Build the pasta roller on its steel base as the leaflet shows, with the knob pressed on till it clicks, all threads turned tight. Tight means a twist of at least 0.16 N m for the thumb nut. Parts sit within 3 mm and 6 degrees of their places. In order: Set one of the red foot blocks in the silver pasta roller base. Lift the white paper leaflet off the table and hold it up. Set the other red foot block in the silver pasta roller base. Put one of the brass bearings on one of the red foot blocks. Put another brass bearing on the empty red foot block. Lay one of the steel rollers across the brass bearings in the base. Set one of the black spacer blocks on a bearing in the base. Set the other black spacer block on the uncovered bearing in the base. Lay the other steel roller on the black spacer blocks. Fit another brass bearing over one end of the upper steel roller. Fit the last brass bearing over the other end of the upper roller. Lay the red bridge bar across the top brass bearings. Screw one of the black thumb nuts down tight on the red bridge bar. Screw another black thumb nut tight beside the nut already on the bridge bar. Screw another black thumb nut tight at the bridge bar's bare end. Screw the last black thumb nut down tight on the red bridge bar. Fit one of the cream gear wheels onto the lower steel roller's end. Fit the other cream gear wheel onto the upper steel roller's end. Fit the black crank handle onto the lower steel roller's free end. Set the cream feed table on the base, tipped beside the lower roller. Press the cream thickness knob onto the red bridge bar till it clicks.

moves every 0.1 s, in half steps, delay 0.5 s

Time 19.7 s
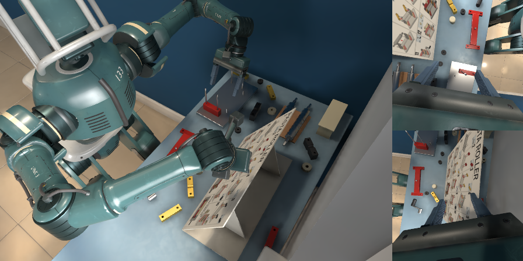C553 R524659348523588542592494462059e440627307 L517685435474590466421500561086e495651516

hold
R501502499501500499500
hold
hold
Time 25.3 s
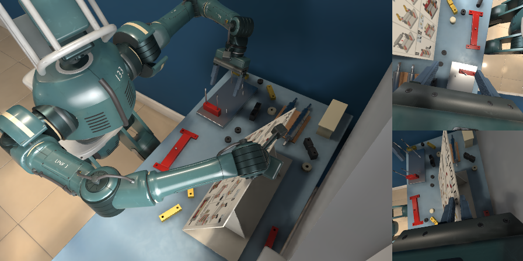C553 R539671355527582550583505445012e449636315 L518685435474590466421500561086e495651516

R455484530505500507497
R456486528503498508500
R462486522503498505500
R475472507
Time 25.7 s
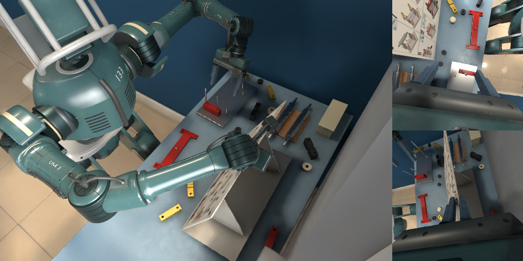C553 R531667359524582552583510446008e445632311 L518685435474590466421500561086e495651516

R484452494
R479440481
R470442473
R464444465
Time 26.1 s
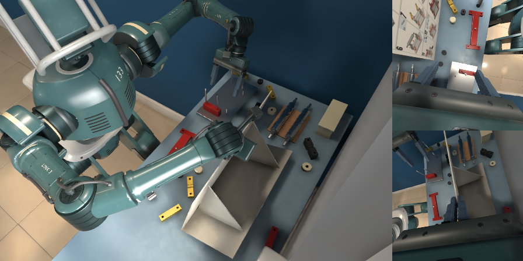C553 R521664366519582555583517446003e441630307 L518685435474590466421500561086e495651516

R462448464500500500500
R458456463
R454462459
R452468455
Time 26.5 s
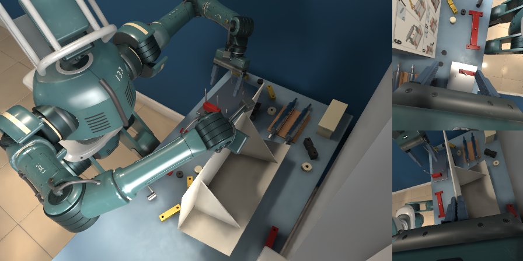C553 R516654364519581555583517446002e437625305 L518685435474590466421500561086e495651516

R450476453
R448484454e447496469
R446488452
R447492451
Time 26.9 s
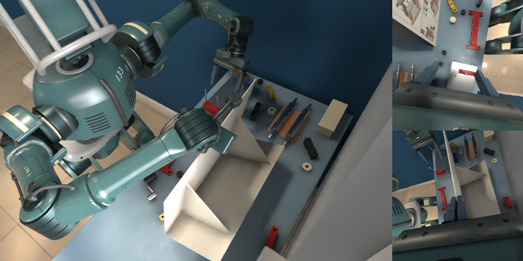C553 R507643356519582555582517446002e429622299 L518685435474590466421500561086e495651516

R447496451
R447498451
R447498451
R446498452
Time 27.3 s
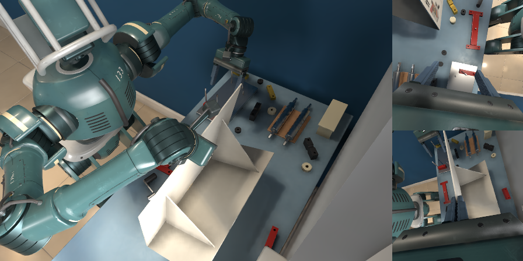C553 R495638344519581555582517446002e418621292 L518685435474590466421500561086e495651516

R446500452
R447500451e444508488
R447498451
R447498451
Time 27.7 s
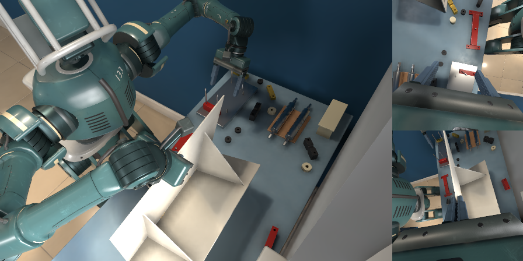C553 R484638334519581555582517446002e406625287 L518685435474590466421500561086e495651516

R447498451
R447500451
R446500452
R446498452
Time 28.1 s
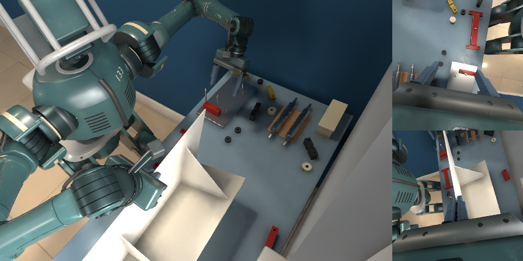C553 R471638322519581555582518446002e394627284 L518685435474590466421500561086e495651516

R449498452
R455500457
R464500465
R479498481
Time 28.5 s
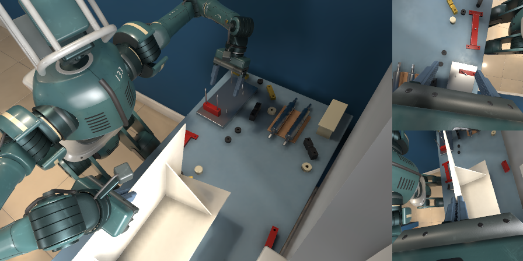C553 R461638312518581555582518446002e383631283 L518685435474590466421500561086e495651516

hold
hold
hold
hold
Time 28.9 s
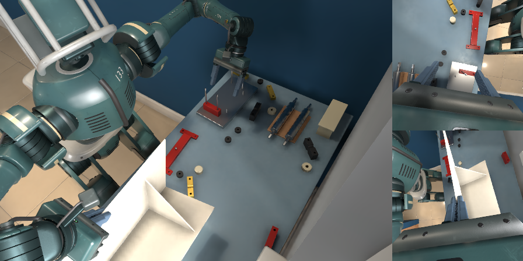C553 R450638303518581555582518446002e376633283 L518685435474590466421500561086e495651516

L503504479503494500508
L509510454506486500500
L514518430507478498500
L519524412510470498500
L520528405510464498500
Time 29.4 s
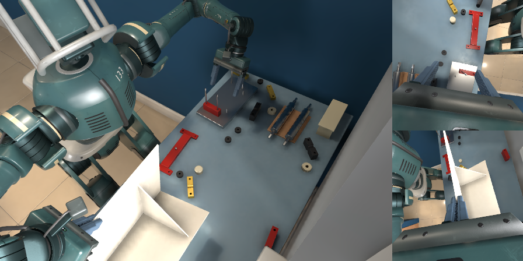C553 R448638301518581555582518446002e375634283 L518685435474590466421500561086e495651516

L520528402508460497500
L520526402508456497500e562470418
L521526404508454497500e557468409
Re496494502 L523526402507452495500
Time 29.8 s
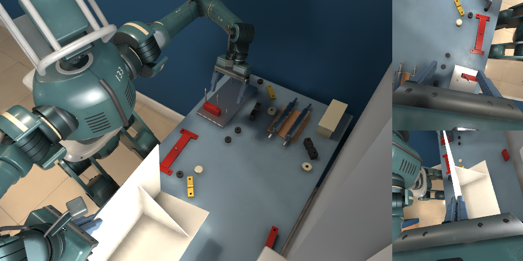C553 R448638301518581555582518446002e375634283 L520688420479592468412497548094e506646508

L523526402505450494500
L521526404502448494500
L523528402502446494500
L524526404501446493500
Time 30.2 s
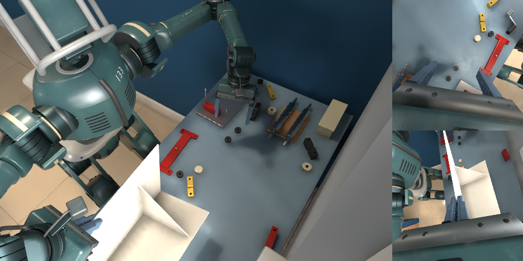C553 R448638301518581555582518446002e375633283 L524694401489595469403496522094e520640490

L523526402498448493500
L523526402495448493500
L524526404494450492500
L524524404494452492500
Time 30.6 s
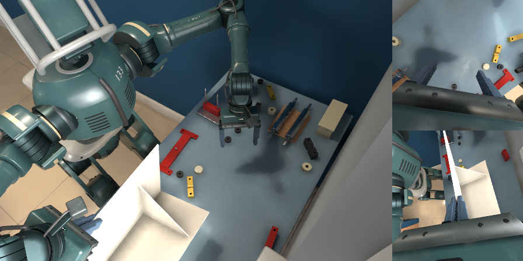C553 R448638301518581555582518446002e375633283 L529701377505596473402499479094e528636466

L523524402491454492500e479514394
L523524402491456492500e470514393
L524524404491460492500e463524397
L521528407491466492500
